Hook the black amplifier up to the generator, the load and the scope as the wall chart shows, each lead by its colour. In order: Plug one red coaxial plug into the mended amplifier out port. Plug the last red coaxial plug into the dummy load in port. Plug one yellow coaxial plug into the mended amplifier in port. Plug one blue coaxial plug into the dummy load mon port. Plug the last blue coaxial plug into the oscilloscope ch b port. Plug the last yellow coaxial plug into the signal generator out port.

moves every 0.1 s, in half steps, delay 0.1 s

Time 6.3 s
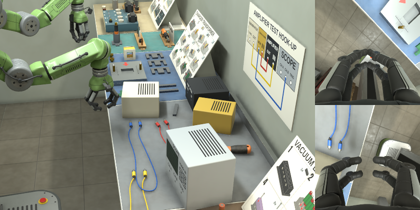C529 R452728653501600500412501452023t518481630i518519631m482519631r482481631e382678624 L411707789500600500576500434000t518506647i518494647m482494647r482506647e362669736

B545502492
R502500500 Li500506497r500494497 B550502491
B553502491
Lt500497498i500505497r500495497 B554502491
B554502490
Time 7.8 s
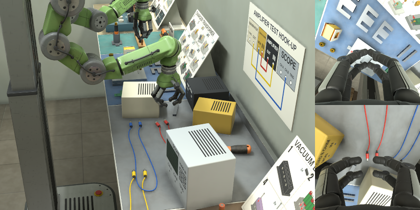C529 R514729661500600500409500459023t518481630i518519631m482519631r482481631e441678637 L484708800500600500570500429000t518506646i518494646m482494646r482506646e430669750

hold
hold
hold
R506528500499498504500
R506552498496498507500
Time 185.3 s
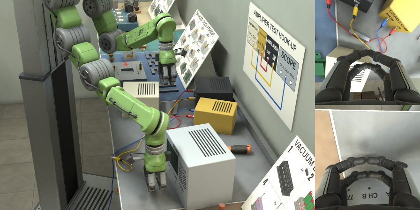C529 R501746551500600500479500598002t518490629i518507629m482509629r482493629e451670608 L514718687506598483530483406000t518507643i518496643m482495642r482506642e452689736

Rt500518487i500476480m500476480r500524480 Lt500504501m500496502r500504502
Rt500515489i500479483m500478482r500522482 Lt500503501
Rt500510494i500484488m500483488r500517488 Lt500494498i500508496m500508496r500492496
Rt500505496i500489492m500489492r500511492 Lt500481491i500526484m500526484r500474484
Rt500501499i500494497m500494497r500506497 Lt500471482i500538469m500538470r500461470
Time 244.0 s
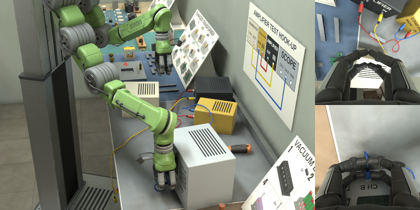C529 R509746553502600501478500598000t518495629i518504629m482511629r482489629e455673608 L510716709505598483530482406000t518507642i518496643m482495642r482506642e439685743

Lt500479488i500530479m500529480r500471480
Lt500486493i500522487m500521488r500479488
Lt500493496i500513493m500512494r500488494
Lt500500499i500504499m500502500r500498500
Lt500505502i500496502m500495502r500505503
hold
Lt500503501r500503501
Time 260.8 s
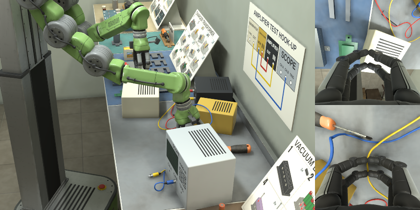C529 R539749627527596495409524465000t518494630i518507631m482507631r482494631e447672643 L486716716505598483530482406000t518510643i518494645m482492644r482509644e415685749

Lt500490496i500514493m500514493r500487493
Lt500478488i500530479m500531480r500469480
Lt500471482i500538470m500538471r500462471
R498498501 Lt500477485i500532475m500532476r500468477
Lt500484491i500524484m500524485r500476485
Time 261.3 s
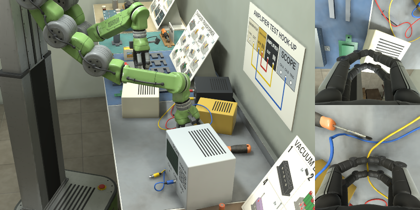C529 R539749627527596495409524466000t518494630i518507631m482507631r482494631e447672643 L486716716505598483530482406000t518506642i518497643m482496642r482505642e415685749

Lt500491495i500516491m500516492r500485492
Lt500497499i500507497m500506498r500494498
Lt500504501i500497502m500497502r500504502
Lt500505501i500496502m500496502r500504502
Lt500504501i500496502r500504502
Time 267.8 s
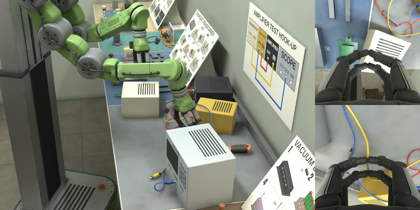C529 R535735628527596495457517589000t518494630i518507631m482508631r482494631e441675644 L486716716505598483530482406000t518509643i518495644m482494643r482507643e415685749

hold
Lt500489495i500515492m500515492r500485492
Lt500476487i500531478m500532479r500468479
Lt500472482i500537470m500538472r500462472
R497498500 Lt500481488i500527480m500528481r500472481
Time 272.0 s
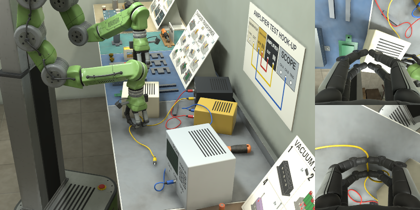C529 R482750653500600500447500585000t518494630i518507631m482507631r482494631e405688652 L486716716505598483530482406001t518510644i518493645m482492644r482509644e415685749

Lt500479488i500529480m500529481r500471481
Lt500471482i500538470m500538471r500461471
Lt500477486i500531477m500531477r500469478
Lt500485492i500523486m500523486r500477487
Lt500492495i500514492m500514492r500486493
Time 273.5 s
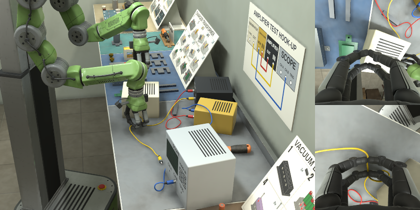C529 R482750653500600500447500585000t518494630i518507631m482507631r482494631e405688652 L486716716505598483530482406000t518506642i518496643m482496642r482505642e415685749

Lt500499500i500504499m500503499r500497499
Lt500505501i500496502m500495502r500505502
Lt500504501i500496502r500505502
Lt500503501
Lt500492496i500512494m500512494r500488494
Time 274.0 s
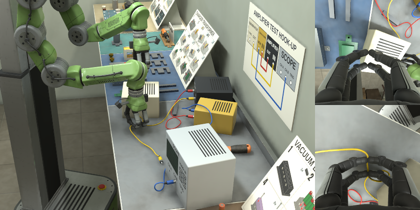C529 R482750653500600500447500585000t518494630i518507631m482507631r482494631e405688652 L486716716505598483530482406001t518510644i518493645m482492644r482509644e415685749

Lt500479489i500529481m500529482r500471482
Lt500471482i500538469m500538471r500462471
R496498501t500511492i500482488m500482487r500518487 Lt500477487i500531477m500531478r500469479
R483500502t500517487i500475480m500474479r500525479 Lt500485491i500523485m500523486r500477486
R470502502498498501500t500518486i500473477m500472476r500527477 Lt500492495i500514492m500514493r500486493
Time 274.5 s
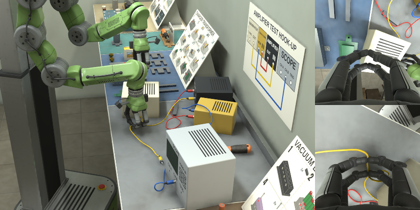C529 R481750653500600500447500585000t518494630i518507630m482507631r482494631e403689652 L486716716505598483530482406000t518506643i518496643m482496642r482505642e415685749

R459502504498496501500i500473477r500527476 Lt500499499i500505498m500504499r500495499
R453502504500496500500t501518486 Lt500505501i500496502m500496502r500504502
R456504504500496500500i500474478 Li500496502m500496502r500504502
R466502503500496500500t501517487i500474479r500527477 Lt500503501
R480502502t500510491i500482486m500480484r500519485 Lt500495499i500506497m500507497r500493497
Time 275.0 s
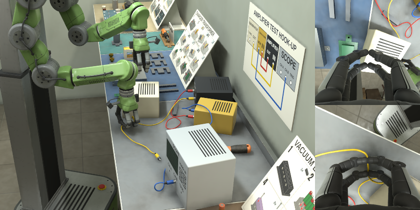C529 R471751654500600500444500583000t518496630i518505630m482507631r482494630e393689652 L486716716505598483530482406001t518511643i518493645m482492644r482509644e415685749

Rt500496498i500499496m500497494r500501495 Lt500482492i500524485m500525486r500475486
Rt500486501i500512501m500510499r500488500 Lt500472483i500537471m500537472r500462472
Rt500485501i500515501m500513499r500485500 Lt500476485i500533475m500533475r500467475
Rt500486502i500517502m500514502r500484502 Lt500483490i500525483m500525483r500475483
Rt500494501i500508501m500507501r500493501 Lt500490495i500516491m500516491r500484491
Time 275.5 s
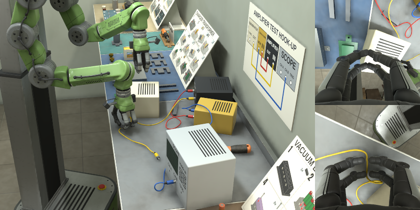C529 R469751654500600500444500583017t518482630i518516630m482516630r482484630e392689652 L486716716505598483530482406000t518506642i518496643m482496643r482505642e415685749

Rt500500501i500502501m500502501 Lt500497499i500507497m500507497r500493497
R499492498t500502500r500502500 Lt500504501i500497502m500497501r500503501
R503466495 Lt500505501i500496502m500496502r500504502
R511440485500504500500i500499500m500499500
R525442462500526500500 Lt500496498i500506497m500505497r500495497
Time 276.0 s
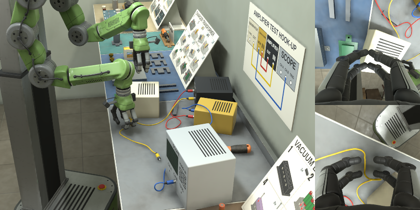C529 R470746653500600500444500583024t518480631i518520631m482520631r482481630e394688652 L486716716505598483530482406001t518510644i518494645m482492644r482508644e415685749

R538462443500550500500 Lt500482491i500524485m500524485r500477485
R542482439498564501500 Lt500471483i500537471m500537472r500463472
R539494444498570501500 Lt500476485i500532475m500532476r500468476
R534500451500572500500 Lt500483490i500525483m500524484r500476485
R531500454499570498500 Lt500491495i500516491m500515492r500485492
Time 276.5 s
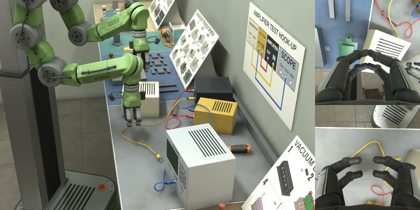C529 R480739639499600500493500600024t518480631i518520631m482519631r482481630e406687650 L486716716505598483530482406000t518506642i518496643m482496642r482505641e415685749

R530500455497570500500 Lt500497499i500507497m500506498r500494498
R530498455499570498500 Lt500504501i500497502m500496502r500504502
R530498455500570500500 Lt500505501i500496502m500495502r500505502
R530500455500570500500 Lt500504501r500504502
R533500453499570498500 Lt500496498i500506497m500506497r500494497
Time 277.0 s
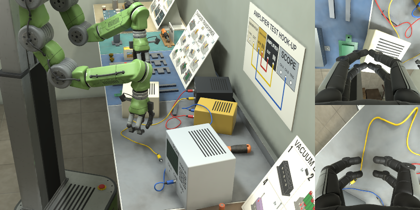C529 R489739626499600501557500582024t518480631i518520631m482519631r482481630e417686646 L486716716505598483530482406001t518510644i518494645m482492644r482509644e415685749

R535498448497570500500 Lt500482491i500524485m500525486r500475486
R538500443497570500500 Lt500471483i500537471m500538472r500462472
R541502440499564498500 Lt500476485i500532475m500533476r500467476
R536510447499542498500 Lt500483491i500525484m500524485r500475485
R527516461499516498500 Lt500490495i500516491m500516492r500484492
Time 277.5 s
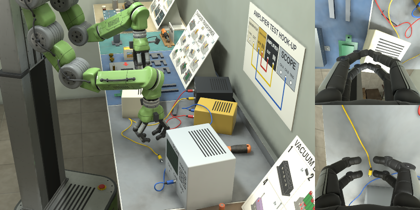C529 R500740611499600500594501534024t518480631i518520631m482519631r482481630e429682638 L486716716505598483530482406000t518506642i518496643m482496642r482505642e415685749

R513512478499504498500 Lt500497498i500507497m500506497r500493497
Lt500504501i500497502m500497502r500503502
Lt500505501i500496502m500496502r500504502
hold
Lt500496498i500506497m500506497r500494497
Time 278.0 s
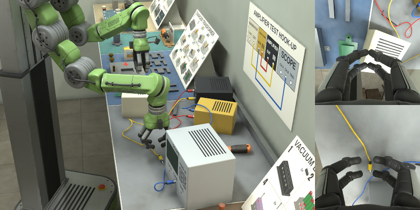C529 R502743607499600500595501530024t518480631i518520631m482519631r482481630e431681637 L486716716505598483530482406001t518510644i518494645m482492644r482509644e415685749

Lt500482491i500524485m500524485r500476485
Lt500471483i500537471m500537472r500462472
Lt500476485i500532475m500533475r500467476
Lt500483491i500525484m500525484r500475485
R506516495502502499500 Lt500491495i500516491m500516491r500484492
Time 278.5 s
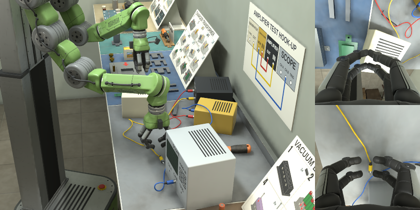C529 R503743607500600500595501530024t518480631i518520631m482519631r482481630e431681637 L486716716505598483530482406000t518506642i518496643m482496642r482505642e415685749

R520542483502504499500 Lt500497498i500507497m500507497r500494497
R520552483502504499500 Lt500504502i500497502m500497502r500503502
R509546492 Lt500505501i500496502m500496502r500504502
R500534500 Lt500504501
R497522503 Lt500495497i500508496m500508496r500492496
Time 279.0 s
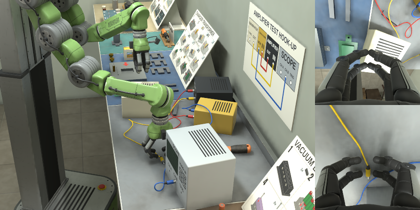C529 R506754604500600501596500528023t518480631i518520631m482519631r482481630e436679634 L486716715505598483530482406001t518510644i518494645m482492644r482508644e415685749

R497510503 Lt500481490i500526483m500526484r500474484
Lt500471483i500538470m500538471r500462471
Lt500476486i500531476m500532476r500468476
Lt500484491i500524485m500524485r500476485
Rt500504500i500495500m500495500r500504500 Lt500491495i500515492m500515492r500485492
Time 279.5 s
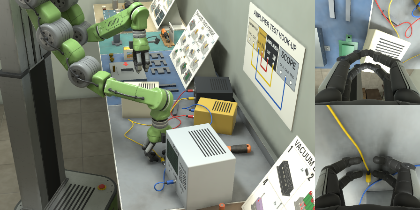C529 R506755604501600501596499528023t518480630i518519630m482519630r482481630e436679634 L486716716505598483530482406000t518506642i518497643m482496642r482505642e415685749

Lt500498499i500506498m500506498r500494498
Lt500505502i500496502m500496502r500504502
Rt500503500i500495500m500495500r500504500 Lr500504502
Rt500503500i500495500r500504500 Lm500497501
Rm500496501r500504501 Lt500494497i500508496m500509496r500492496
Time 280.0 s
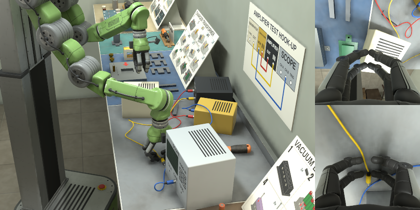C529 R506755604501600501596499528014t518484630i518514630m482514630r482485630e436679634 L486716716505598483530482406001t518510644i518493645m482492644r482509644e415685749

Rt500503501i500495501m500496501r500504501 Lt500481490i500526484m500526484r500474484
Rt500504501i500496501m500496501r500504501 Lt500471482i500538470m500538471r500462471
Rt500504500i500495500m500499500r500500501 Lt500477486i500532476m500532476r500467476
R496506501t500504500i500495500r500499500 Lt500484491i500524484m500524485r500476485
Rt500504500i500495500 Lt500491495i500515492m500515492r500485492
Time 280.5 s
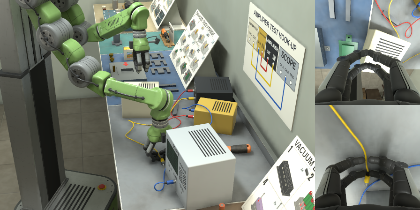C529 R506755604501600500596499528002t518489631i518508631m482512631r482488631e436679634 L486716716505598483530482406000t518506643i518497643m482496642r482505642e415685749

Rt500504500i500495500 Lt500498498i500506497m500506497r500494497
Rt500504500i500495500 Lt500505501i500496502m500496502r500504502
Rt500505500i500494500 Lm500496502
Rt500501499i500497498m500498499r500502499 Lt500503501i500496502
Rt500503497i500494496m500495497r500506497 Lt500494498i500508496m500508496r500491496
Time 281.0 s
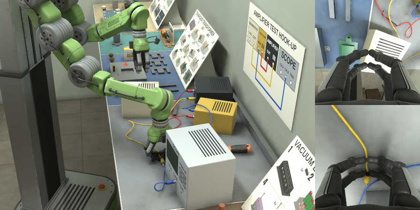C529 R506755604501600501596499528000t518491632i518506632m482512631r482487631e436679634 L486716716505598483530482406001t518511644i518494645m482492644r482509644e415685749

Rt500505496i500490494m500491496r500509496 Lt500481491i500526484m500526484r500474485
Rt500506496i500489494m500491495r500509495 Lt500471482i500538469m500538470r500462471
Ri500490495m500492496r500508496 Lt500477486i500532476m500533476r500468477
Lt500484490i500524484m500524484r500476484
Lt500491495i500515492m500515492r500485492
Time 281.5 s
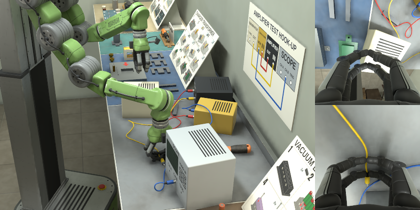C529 R506755604501600501596499528000t518492630i518506630m482509629r482490629e436679634 L486716716505598483530482406000t518506642i518496643m482496643r482505643e415685749

Lt500498498i500506497m500506497r500494497
Lt500505502i500496502m500496502r500504502
Lr500504502
Lt500503501i500496502
Lt500494497i500508496m500509496r500492496
Lt500480490i500526484m500526484r500474484
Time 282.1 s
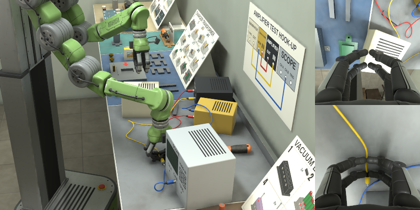C529 R506755604501600501596499528000t518492630i518506630m482509629r482490629e436679634 L486716716505598483530482406002t518511644i518493645m482492644r482509645e415685749

Lt500471482i500538469m500538470r500462470
Lt500477486i500532476m500532476r500467476
Lt500484491i500524484m500524485r500476485
R489502499498502501500 Lt500491495i500515491m500515492r500485492
R476500497498506501500 Lt500498498i500506497m500506497r500494497
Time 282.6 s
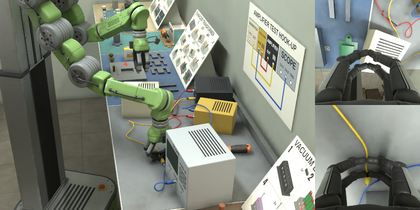C529 R506755604501600501596499527000t518492630i518506630m482509629r482490629e436679634 L486716716505598483530482406000t518506642i518496643m482496642r482505642e415685749

R463498495500508500500 Lt500505502i500496502m500496502r500504502
R454498493500510500500 Lm500496502r500504502
R454500490500512500500
R461500492500510500500 Lt500494497i500508496m500508496r500491496
R473500497t500504497i500493495m500495497r500505497 Lt500481490i500526484m500526484r500474484
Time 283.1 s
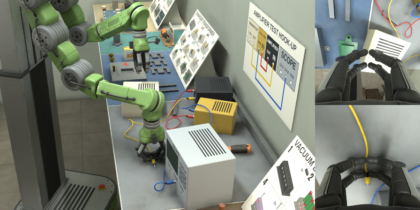C529 R497755602501600501598499519000t518492630i518505631m482509629r482490629e426684636 L485716716505598483530482406002t518511644i518493645m482492644r482509644e415685749

R489500499498502501500t500498499i500502498m500502499r500499499 Lt500471482i500538470m500538470r500461471
Rt500491500i500511500m500508501r500493501 Lt500477486i500532476m500532476r500468477
Rt500489500i500514500m500510501r500491501 Lt500484490i500524484m500524484r500476485
Rt500489502i500513501m500509502r500491502 Lt500491495i500515492m500515492r500485492
Rt500492501i500509501m500506501r500495501 Lt500498498i500506497m500506497r500494497
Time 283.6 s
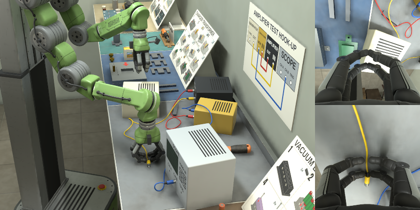C529 R494755601500600500599500517016t518483630i518515630m482516630r482484630e426684636 L486716716505598483530482406000t518506643i518496643m482496642r482505642e415685749

Rt500496501i500504501m500504501 Lt500505501i500496502m500496502r500504502
Ri500501500m500501500 Li500496502m500496502r500504502
R499496496i500499500 Lt500503501i500496502
R501490486t501500500 Lt500494498i500508496m500509496r500492496
R503494479t500502500 Lt500481491i500526484m500526484r500474485
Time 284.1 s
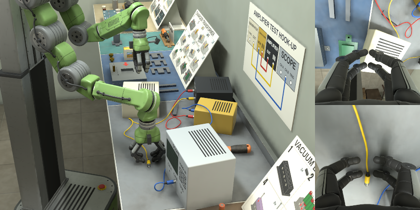C529 R494755601500600500599500517026t518478631i518520631m482520631r482480631e426684635 L486716716505598483530482406002t518511644i518493645m482492644r482509644e415685749

R501504480t500503500 Lt500471482i500538469m500538470r500462471
R499510487 Lt500477486i500532476m500532476r500467477
R500506494 Lt500484491i500524485m500524485r500476485
Lt500491495i500515492m500515492r500485492
Lt500498498i500506497m500506497r500494497
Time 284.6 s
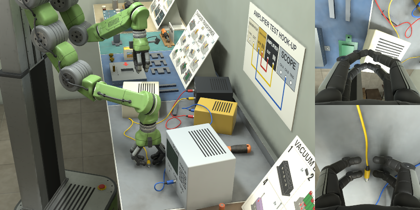C529 R495755597500600500599500517023t518480631i518519630m482520630r482481630e428683634 L485716716505598483530482406000t518506642i518496643m482495642r482505642e415685749

Lt500505502i500496502m500496502r500504502
Rt500503500i500497500m500497500r500503500 Lr500504502
Rt500504500i500495500m500495500r500505500 Li500496502
Rt500504500 Lt500494497i500508496m500509496r500492496
Rt500504500i500495500m500495500r500505500 Lt500481490i500526484m500526484r500474484
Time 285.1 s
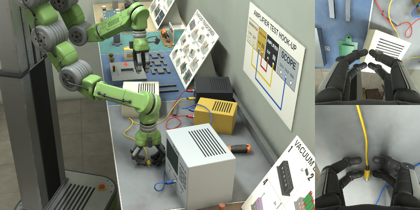C529 R495755597500600500599500517018t518483630i518516630m482517630r482483630e428683633 L486716716505598483530482406002t518511644i518493645m482492644r482509644e415685749

Ri500495500m500496500r500504500 Lt500471482i500538470m500538471r500462471
Rt500503500m500496500r500504500 Lt500477486i500532476m500532476r500467477
R497504503t500503500i500496500m500496500r500504500 Lt500484491i500524484m500524485r500476485
Rt500504500i500496500m500501500r500499500 Lt500491495i500515491m500515491r500485492
Ri500496500 Lt500498498i500506497m500506497r500494497
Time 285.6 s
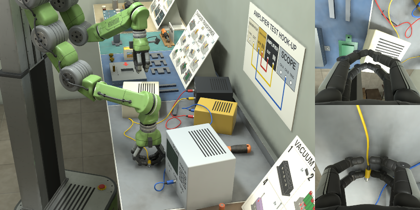C529 R495755597500600500599500517007t518487630i518511630m482513630r482487630e428683633 L486716716505598483530482406000t518506643i518496643m482496643r482505642e415685749

Rt500504500i500496500m500501500 Lt500505501i500496502m500496502r500504502
Ri500496501 Li500496502r500504502
Rt500503501i500496501
Rt500503501i500496501 Lt500494498i500508496m500509496r500492496
Rt500504500i500495500 Lt500481491i500526484m500526484r500474484
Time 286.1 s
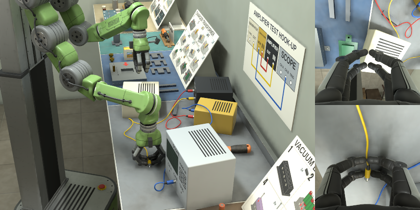C529 R496755597500600500599500517000t518491631i518507631m482514630r482485630e428683633 L486716716505598483530482406002t518511644i518493645m482492644r482509644e415685749

Ri500494500 Lt500471483i500538470m500538471r500462471
Rt500502499i500498499 Lt500477486i500532476m500532476r500467477
Rt500502498i500495497m500497499r500503499 Lt500484491i500524484m500524485r500476485
Rt500504496i500492495m500494497r500506497 Lt500491495i500516491m500515491r500485492
Rt500506496i500490494m500491496r500508496 Lt500498498i500506497m500506497r500494497
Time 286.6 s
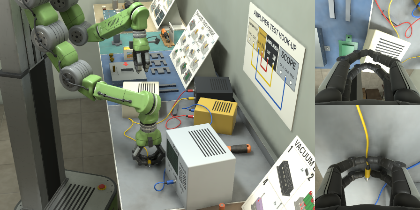C529 R496755597500600500599500517000t518491631i518506631m482513630r482486630e428683633 L486716716505598483530482406000t518506643i518496643m482496643r482505642e415685749

R494506502500500500500 Lt500505501i500496502m500496502r500504502
Lt500505501m500496502r500504502
Rm500494497
Lt500494498i500508496m500509496r500491496
Lt500481491i500526484m500526484r500474485
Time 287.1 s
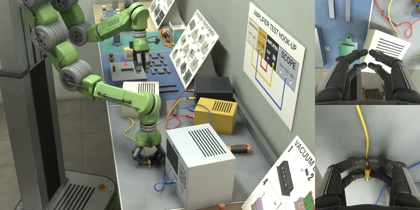C529 R495755597501600501599499517000t518491630i518506631m482511629r482487629e428683633 L486716716505598483530482406003t518511644i518493645m482492644r482509644e415685749

Lt500471482i500538470m500538470r500462471
Lt500477486i500532476m500533476r500468476
Lt500484490i500524484m500524484r500476484
Lt500491495i500515491m500515491r500485491
Lt500498498i500506497m500506497r500494497
Lt500505502i500496502m500496502r500504502
Li500496502r500504502
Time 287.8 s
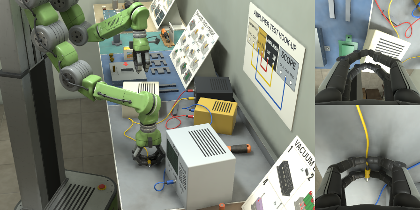C529 R495755597501600501599499517000t518491630i518506631m482511629r482487629e428683633 L486716716505598483530482406000t518508643i518496643m482495643r482506643e415685749

hold
Lt500490495i500513493m500514493r500487493
Lt500478487i500530479m500530480r500470480
Lt500472482i500537470m500537471r500463471
Lt500480487i500529479m500529479r500471479
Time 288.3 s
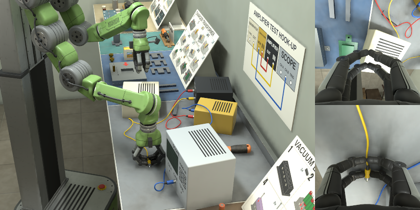C529 R495755597501600501599499517000t518491630i518506631m482511629r482487629e428683633 L486716716505598483530482406000t518507642i518497643m482496642r482506642e415685749

Lt500487492i500520487m500521487r500479487
Lt500494497i500512494m500512494r500488494
Lt500501500i500502499m500502499r500498499
Lt500505502i500495503m500495502r500505502
Li500495503
hold
Lt500491496i500512494m500512494r500488495
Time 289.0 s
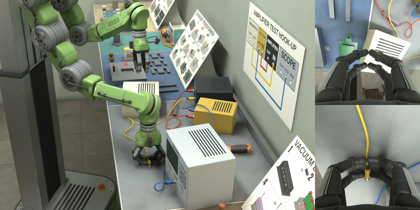C529 R495755597501600501599499517000t518491630i518506631m482511629r482487629e428683633 L486716716505598483530482406003t518511644i518493645m482492644r482509644e415685749

Lt500478488i500529480m500529481r500471482
Lt500471482i500538469m500538471r500462471
Lt500479487i500530478m500530479r500469479
Lt500486492i500522486m500522487r500478487
Lt500493496i500513493m500513494r500487494
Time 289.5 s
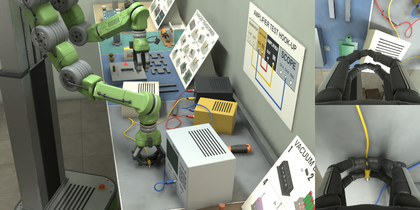C529 R495755597501600501599499517000t518491630i518506631m482511629r482487629e428683633 L486716716505598483530482406000t518507642i518496643m482495642r482506643e415685749

Lt500499500i500504499m500503499r500496499
Lt500505502i500496502m500496502r500504502
Lt500505502i500496502m500496502
hold
Lt500492496i500512494m500512494r500488494
Lt500478488i500529481m500529481r500471482
Lt500471482i500538470m500537471r500463472
